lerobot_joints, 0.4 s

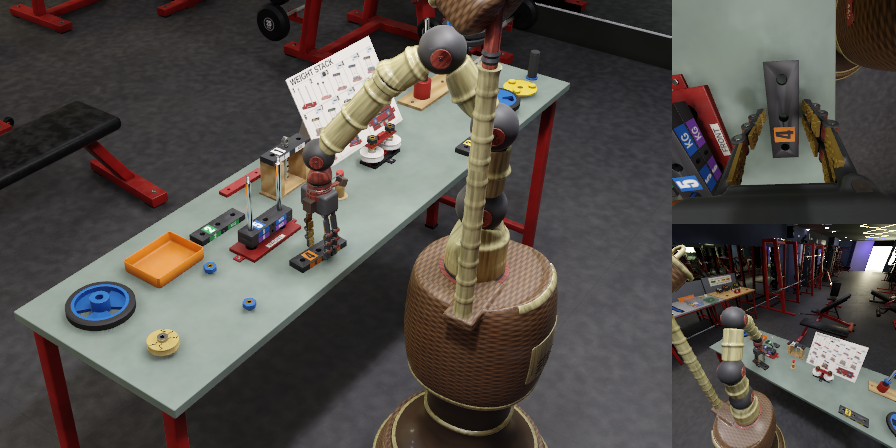R joints -24 -2 28 117 -1 38 -56, 408 163 32, -1 -1 -100, -98 18 0, 59. Torso joints 96. Base. Camera -687 1802 1463, 44 -69 -57, -84 -54 1
{"j1.pos": -23.5, "j2.pos": -2.4, "j3.pos": 28.3, "j4.pos": 116.6, "j5.pos": -0.8, "j6.pos": 37.9, "j7.pos": -55.5, "grip.pos": 45, "t1.pos": 96.1, "forward.pos": 0.0, "left.pos": 0.0, "turn_left.pos": 0.0}

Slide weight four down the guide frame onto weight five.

{"j1.pos": -23.4, "j2.pos": -1.8, "j3.pos": 28.9, "j4.pos": 116.5, "j5.pos": -0.8, "j6.pos": 36.6, "j7.pos": -55.6, "grip.pos": 45, "t1.pos": 96.1, "forward.pos": 0.0, "left.pos": 0.0, "turn_left.pos": 0.0}
